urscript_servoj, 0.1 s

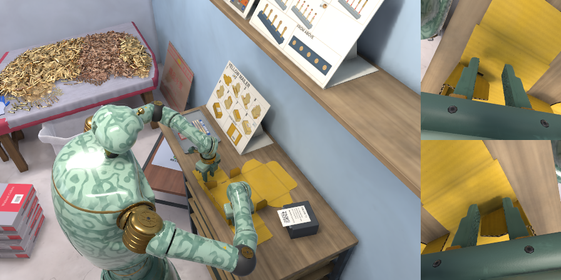R joints 70 37 -84 103 96 -99 22, 455 -154 38, 3 2 -100, -96 26 -2, 33. L joints 75 29 -88 99 102 -103 31, 453 110 47, -2 2 -100, 95 31 -2, 33. Torso joints 309. Base. Camera 21 -848 1346, 30 64 -71, 89 -46 -4
servoj([1.2302, 0.6515, -1.4676, 1.8008, 1.6682, -1.7329, 0.3814]) # right
rq_move(179) # right
servoj([1.3160, 0.5045, -1.5421, 1.7239, 1.7728, -1.7936, 0.5372]) # left
rq_move(179) # left
set_torso([0.309])
set_base([0.000, 0.000, 0.0000])

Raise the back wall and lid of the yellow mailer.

servoj([1.2354, 0.6553, -1.4528, 1.7776, 1.6585, -1.7058, 0.5106]) # right
servoj([1.3582, 0.4770, -1.5446, 1.6461, 1.8328, -1.8079, 0.6628]) # left
set_base([0.000, 0.000, 0.0005])
